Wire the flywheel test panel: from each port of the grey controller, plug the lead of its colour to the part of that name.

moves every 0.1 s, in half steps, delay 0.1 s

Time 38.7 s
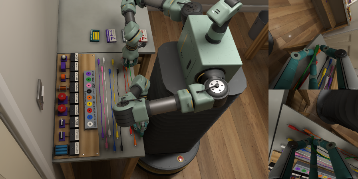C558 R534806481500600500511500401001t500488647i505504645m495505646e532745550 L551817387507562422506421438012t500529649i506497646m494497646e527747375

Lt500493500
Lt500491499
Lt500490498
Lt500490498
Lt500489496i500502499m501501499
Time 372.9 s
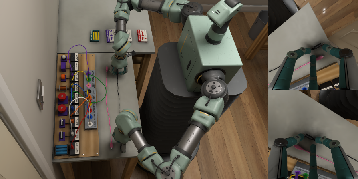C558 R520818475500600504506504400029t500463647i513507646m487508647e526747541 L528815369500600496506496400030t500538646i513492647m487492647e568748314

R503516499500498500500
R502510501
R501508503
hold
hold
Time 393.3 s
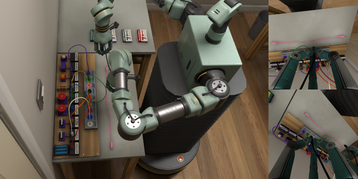C558 R492759468505600493532492406003t500485648i505505646m495505646e520712535 L514775425498600496556498417001t500512647i505496645m495495646e528723356

R397458530490474505500 L475530593499488502500
R387478533490472509500 L477554587
R382492536489470513500 L480560578
R387506533490472516500t500515493i488492492m511492493 L487552557t500486493i487508491m514510490
R399518529491474514500t500516492i487491491m513491491 L491536537t500486492i486509490
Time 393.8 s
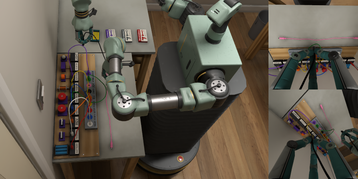C558 R469756475501599486550487414003t500485648i504505646m495505646e519708532 L510785441498600495559497419001t500512647i505496645m495495646e523730375

R425540521496480507500t500518491i486490489m514490490 L496518518
R451562513497486501500i486490490
R475586506499492496500
R491598501501496492500
R500606500501498490500 Lt500488494i489508493m512509492
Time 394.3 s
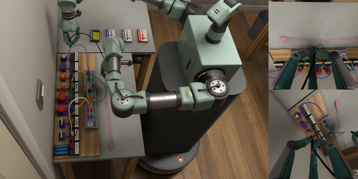C558 R457770478503599483559485420003t500485648i504505646m495505645e516716526 L509788444498600496558498419000t500511647i505496645m495495646e523732377

R503606497502500488500
R503602499501500490500 Lt500490495i491506494m510508493
R503594497501500490500
R504576499
R505556498502500494500
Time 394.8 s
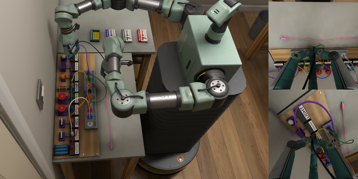C558 R457793478511598484557481420002t500485648i504505646m495505645e514728519 L509788444498600496558498419001t500512647i505496645m495495646e523732377

R504530499
hold
hold
hold
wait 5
R506496496
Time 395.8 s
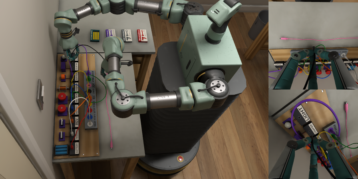C558 R457797478513598485557480420003t500485648i504505646m495505645e514730518 L509788444498600496558498419001t500512647i505496645m495495646e523732377

hold
hold
hold
R505508498499500504500t500520489i483488487m517488487
R505518498498500506500t500528483i475484478m525484478
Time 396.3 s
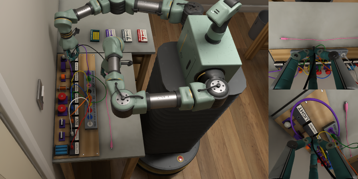C558 R458797478512598485557480420002t500485648i504504646m496504645e514731518 L509788444498600496558498419001t500512647i505496645m495495646e523732377

R505530498497500509500i474483477m526483477
R503534497497500509500t500528483
R503534499497500508500
R503526499
R505518498
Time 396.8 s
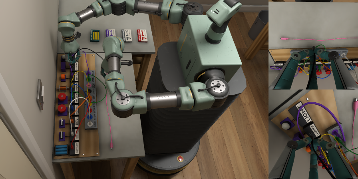C558 R457805478507598483558482421002t500486648i504504645m496504645e516736521 L509788444498600496558498419001t500512647i505496645m495495646e523732377

R505514498
R505512498
R504516499
R504524499i474483477
R504530499
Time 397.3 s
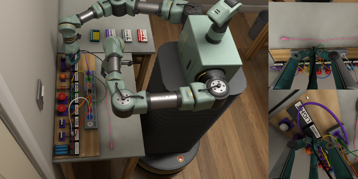C558 R458807477506598482558482421002t500486648i504504645m496505645e516737521 L509787444498600496558498419001t500512647i505496645m495495646e523732377

R504536501
R504540501t500528483
R504538501
R505534504
R505528504
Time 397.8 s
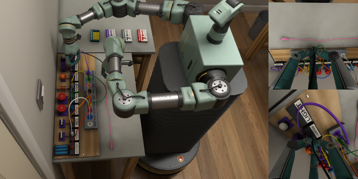C558 R457807477506598482559482421003t500487647i504506645m495506646e515738519 L509787444498600496558498419001t500512647i505496645m495495646e523732377

R504522506
R506520506
R507520504
hold
Rt500526484
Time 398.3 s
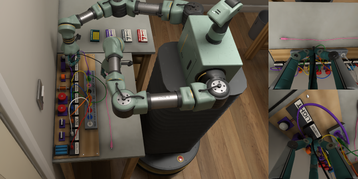C558 R457807477506598482559482421002t500487647i503506645m495506646e515737520 L509788444498600496558498419001t500512647i505496645m495495646e523732377

hold
hold
R505516504
R505510504
R505500504
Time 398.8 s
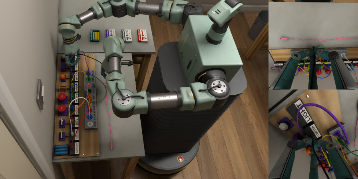C558 R457807477506598482559482421002t500487647i503506645m495506646e515737520 L509788444498600496558498419001t500512647i505496645m495495646e523732377

R507488504m527481476
R507474504
R505464504
R506462502502500501500t500521488i480485484m521485483
R506472502t500520489i482486486m520486485
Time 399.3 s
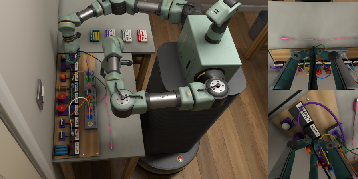C558 R458802478507598483558483421002t500486647i504505645m495505646e516734522 L509788444498600496558498419001t500512647i505496645m495495646e523732377

R504482501m519486485
L503498499
hold
hold
hold
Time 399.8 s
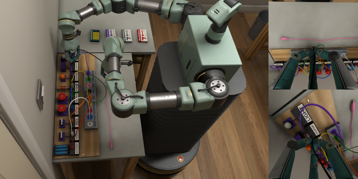C558 R457801479507598483558483421002t500486648i504505645m495505646e515733522 L509788444498600496558498419001t500512647i505496645m495495646e523732377

R505496498
hold
hold
hold
R503508497504502499500
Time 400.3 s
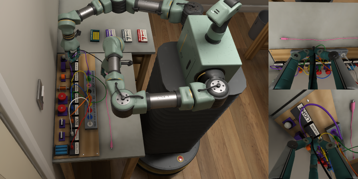C558 R458800478507598484558483421002t500486648i504505645m495505646e516733522 L509788444498600496558498419001t500512647i505496645m495495646e523732377

R502516494508502501500
R503524492508500501500
R502524494506500500500
R503520497
R504516499
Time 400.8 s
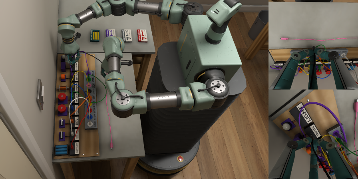C558 R457805478507599488558486420002t500486648i504505645m495505646e515735519 L509788444498600496558498419001t500512647i505496645m495495646e523732377

R504514499
R504516499
R505520498t500522488i480486484m521486484
R505524498t500524486i478485481m523484481
R504528499t500526484i475483478m526483478
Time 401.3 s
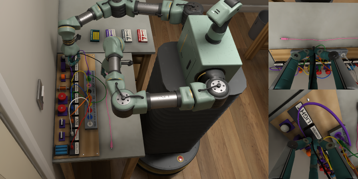C558 R457808478506599488558486419002t500486648i503505645m495505646e515737518 L509787444498600496558498419001t500512647i505496645m495495646e523732377

R504530499t500527483i475482477m527482476
hold
R504518499
R504512499
R504506499
